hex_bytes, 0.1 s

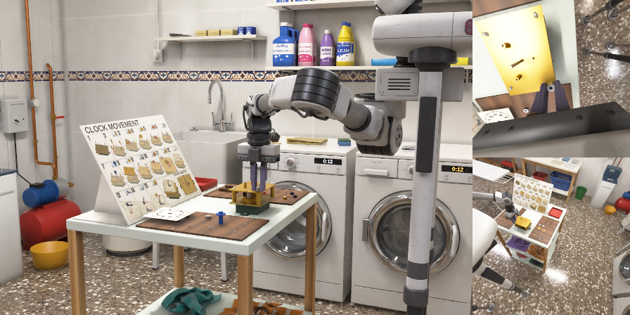R 62 321 1494, -1 100 0, 93 1 -37, 14. Base. Camera 403, 0 16 99, 100 0 0

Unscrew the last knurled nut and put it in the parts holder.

8007FF8007F37FE7E0BC1800800800
